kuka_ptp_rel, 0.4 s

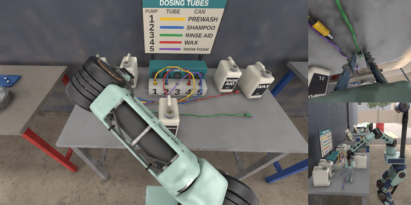R joints -58 61 -41 88 89 58 64, 506 441 806, 0 56 -83, -100 0 0, 30. Torso joints 317. Base. Camera -2 137 1451, 66 2 -75, 3 -100 0

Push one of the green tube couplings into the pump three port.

PTP_REL {A1 0.06, A2 0.08, A3 0.03, A4 -0.13, A5 -0.04, A6 0.04, A7 0.05}
GRIP(0.0)
